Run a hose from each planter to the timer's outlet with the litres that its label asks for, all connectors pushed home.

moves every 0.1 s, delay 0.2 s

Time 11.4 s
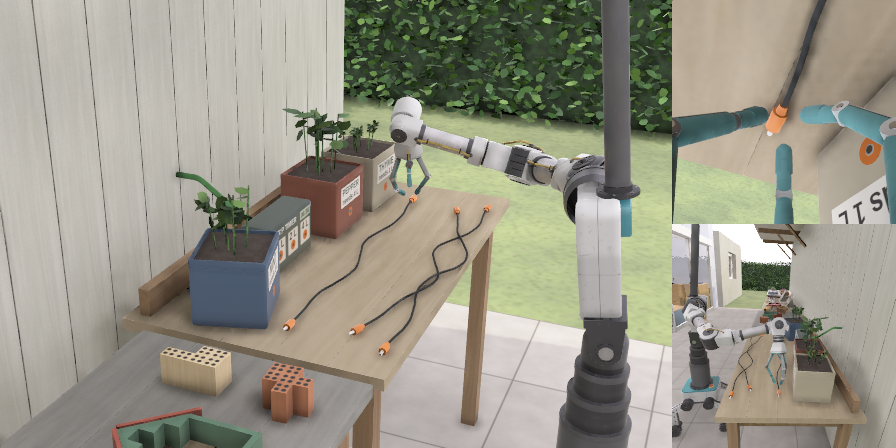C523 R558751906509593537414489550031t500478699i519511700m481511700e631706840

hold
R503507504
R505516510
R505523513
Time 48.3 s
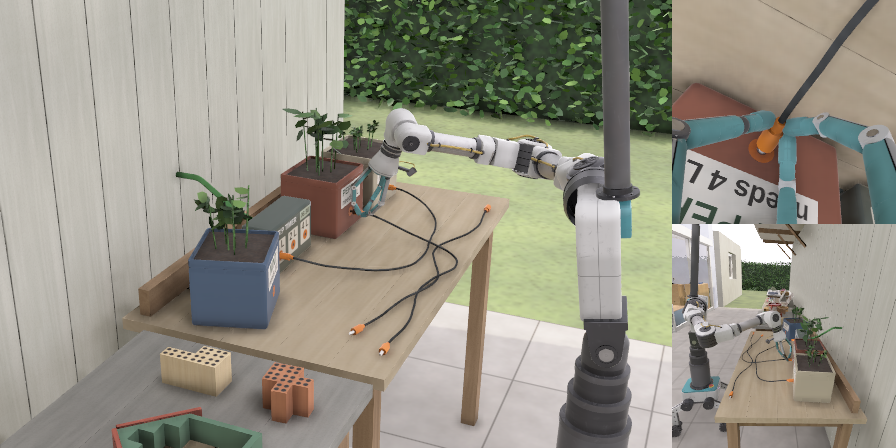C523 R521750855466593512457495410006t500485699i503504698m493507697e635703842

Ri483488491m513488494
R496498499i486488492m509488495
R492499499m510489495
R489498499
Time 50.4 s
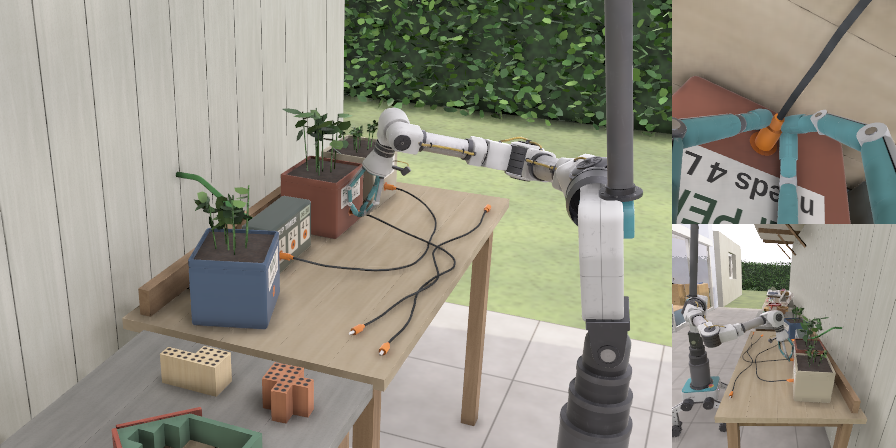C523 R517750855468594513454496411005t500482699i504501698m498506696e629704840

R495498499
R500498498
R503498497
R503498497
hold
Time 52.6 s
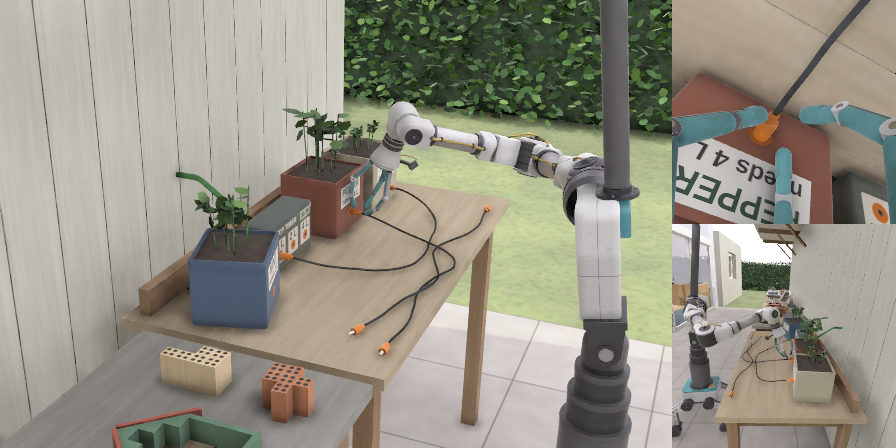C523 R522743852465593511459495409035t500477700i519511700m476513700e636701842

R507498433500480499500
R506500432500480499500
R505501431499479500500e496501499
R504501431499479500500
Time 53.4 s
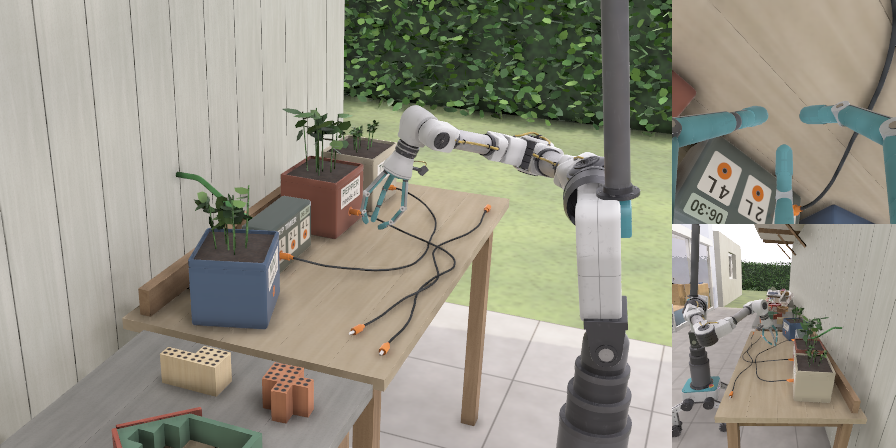C523 R527738809463593496500496400032t500477700i519511700m480512699e636701842

R505502432500479500500
R504501432499480499500
R503501431499480500500
R503501431500479500500
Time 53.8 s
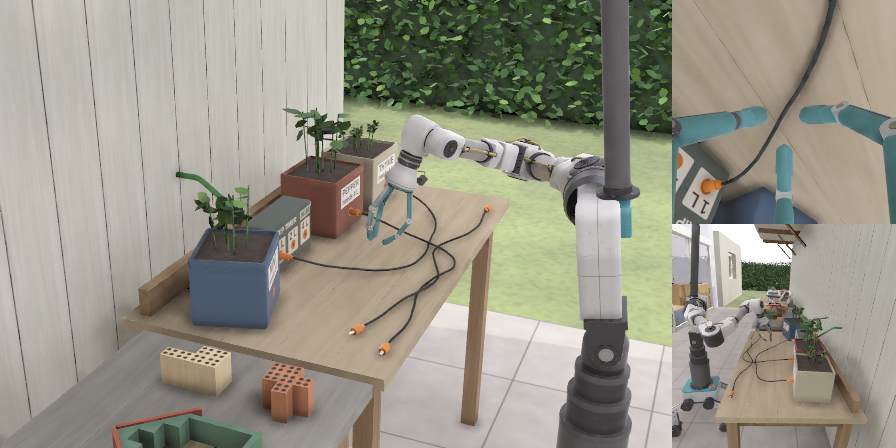C523 R529739786465593487524496403032t500477700i519511700m480512699e628704840

R504502431500479500500
R504501431500479500500
R504501431500480500500e462506480
R504501431500480500500
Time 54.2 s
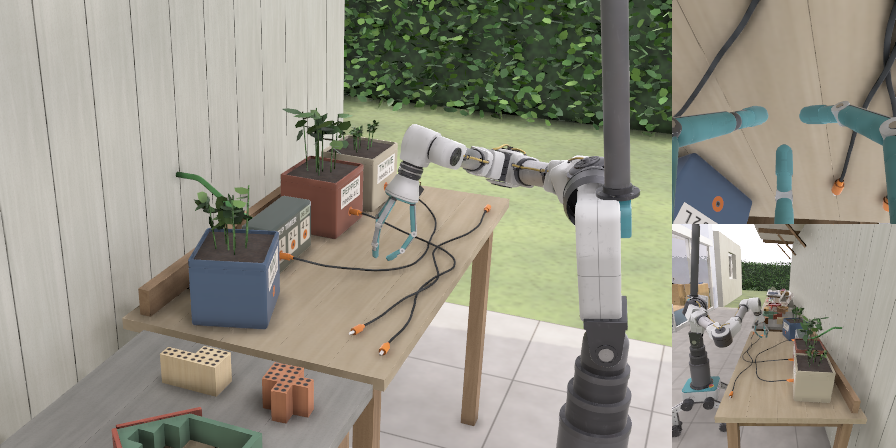C523 R530740763469593479546496412032t500477700i519511700m480512699e615708834

R504501432500479500500
R503502432499479500500
R503502432499479500500
R503503431499479500500
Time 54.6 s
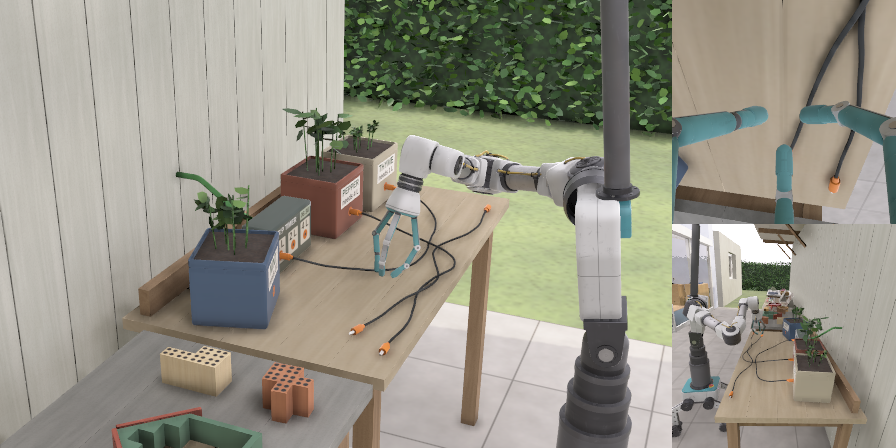C523 R532741740475593473566496425032t500477700i519511700m480512699e601709826

R502504431500479500500
R501508435500479500500
R498514441500478500500
R497518452500480501500
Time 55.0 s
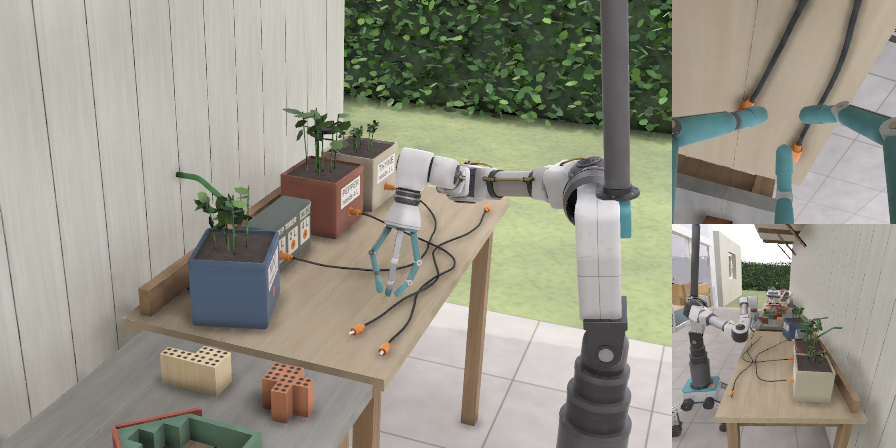C523 R533742717483593467582495443032t500477700i519511700m480512699e586711813

R496518464499484501500
R497514477499489501500
hold
R500503495
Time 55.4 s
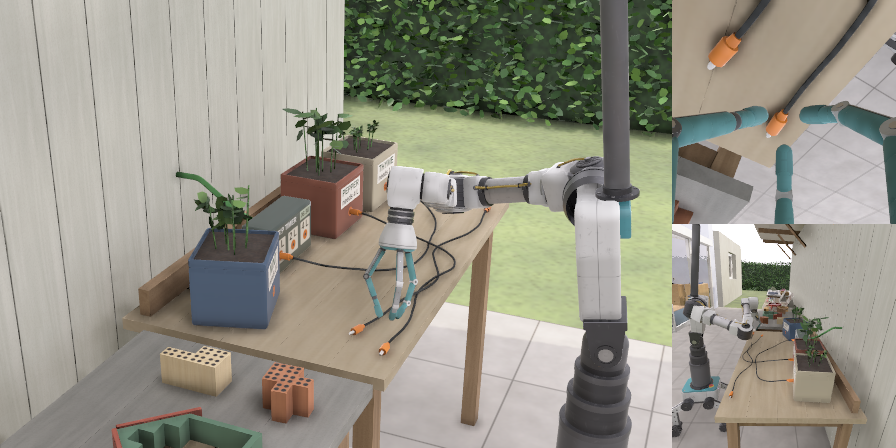C523 R533748699491593464593495464032t500477700i519511700m480512699e577714801

R501500498500499500500
hold
hold
R501505493500506500500
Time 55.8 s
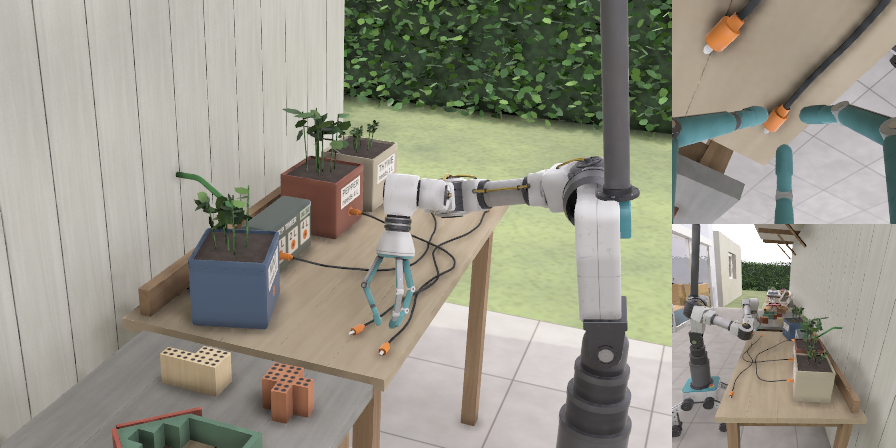C523 R533750696493593463595495469032t500477700i519511700m480512699e576715799

R501512487500511500500
R501519483500513500500
R500522484500512500500
R500521488
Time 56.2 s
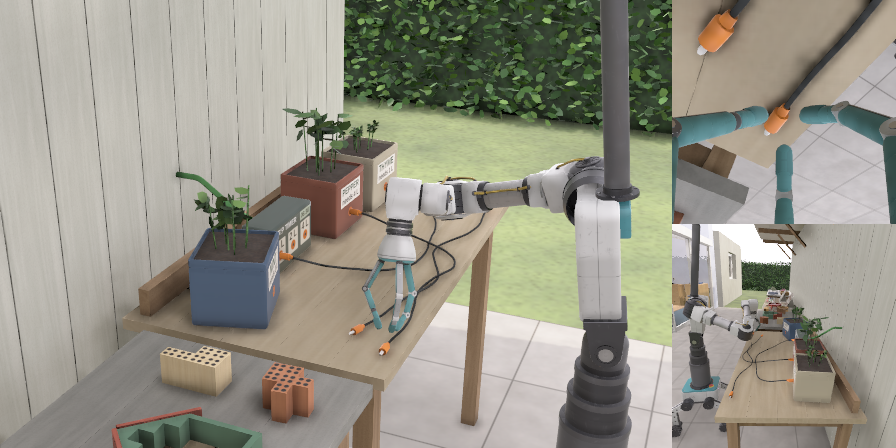C523 R533752694490593464593495462032t500477700i519511700m480512699e576717798

R500517493
R500510496
hold
hold
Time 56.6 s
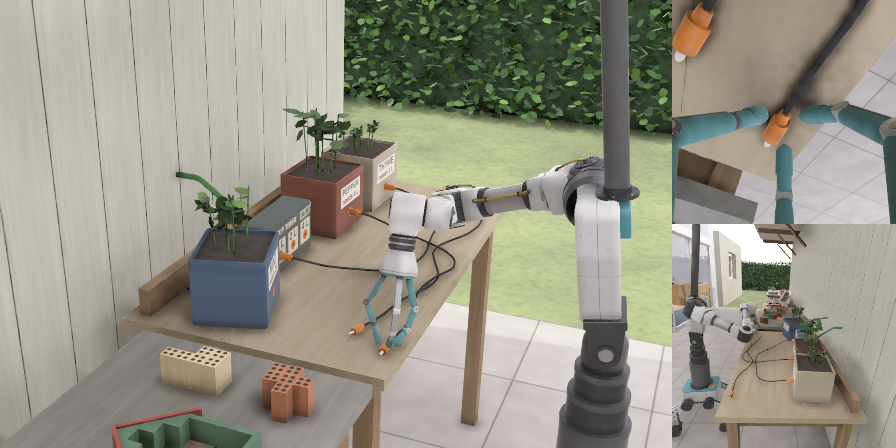C523 R532759691487593465589495455032t500477700i519511700m480512699e576721795

R501500499
hold
Ri501501500
hold
R500500499
R500501499i502501501
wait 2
R501501499t500506500i497498501m504498500
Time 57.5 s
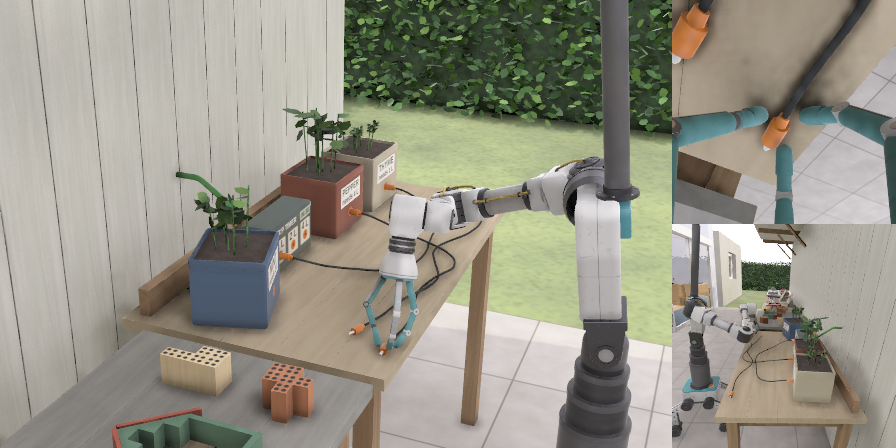C523 R532760691487593465589495455031t500477700i518511699m480512699e577722795

R501502499
Rt500506499i497497500m504498500
R500502499t500506499i497497500m504498500
R500502499t500505500i497497500m499500500
R500502499t500499500i497498501m499499500
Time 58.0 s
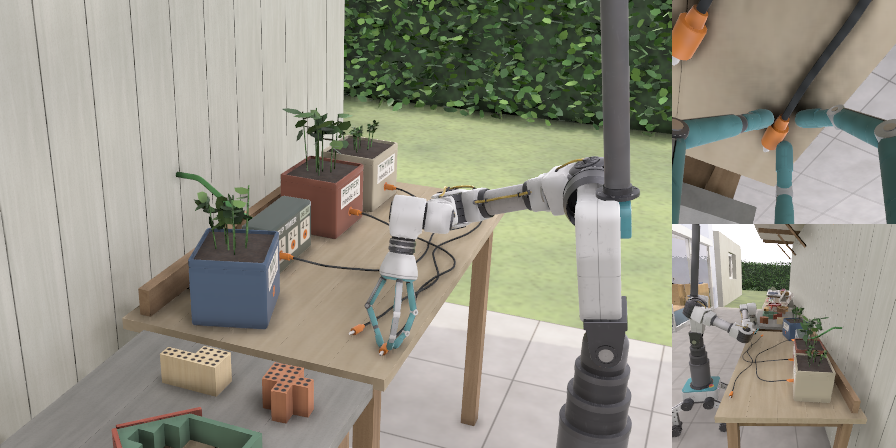C523 R532760691487593465589495455022t500484700i514509699m484510699e577722795

R501502499i497498501
Ri497498501
Ri497497500
R500501499i497497500
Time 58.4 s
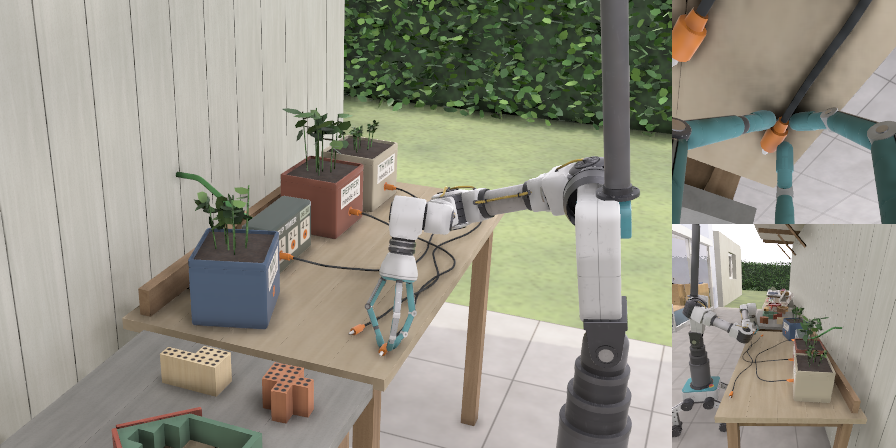C523 R532761691487593465589495455018t500484699i509506699m483510700e577722796

Ri497497500
Rt500503499i498498499m504497499
Rt500510497i491494496m512493496
Rt500515495i484489492m519489493
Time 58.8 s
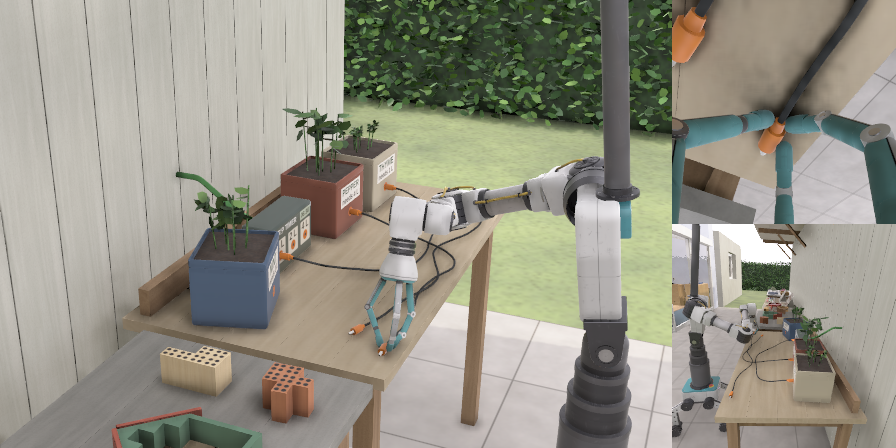C523 R532761691487593465589495455015t500484699i505504699m483510700e577723796

R501494498501502500500t500511496i490491494m509493496
R501483498501505500500t500511497i490491495m508493497
R501467501500509500500
R500453506500514501500
